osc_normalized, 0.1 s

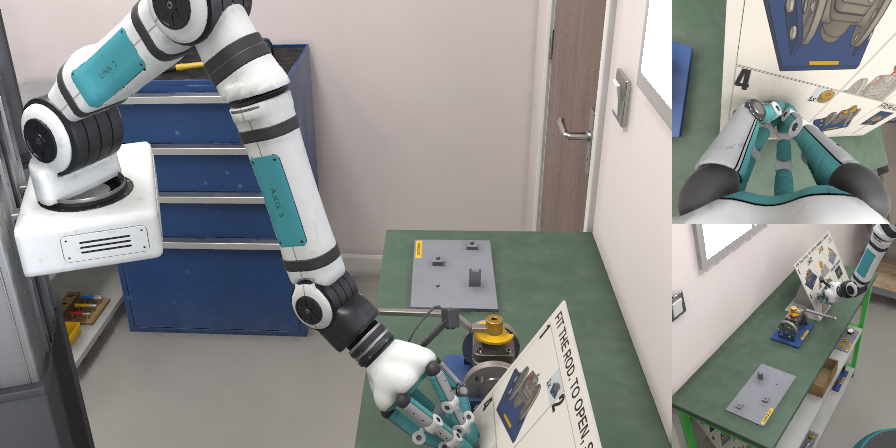R 505 -465 949, 55 -57 -60, -81 -53 -24, 6, tips 0 -11 147, 6 -1 150, 4 11 152, -6 8 149, -9 -3 150. Camera 198 -1186 1640, 19 88 -44, 97 -24 -5

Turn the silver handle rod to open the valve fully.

[0.025, -0.009, -0.003, 0.000, 0.000, 0.000, 1.00, 0.000, 0.000, 0.000, 0.008, 0.006, 0.005, 0.000, 0.000, 0.000, 0.000, 0.000, 0.000, 0.000, 0.000, 0.000]
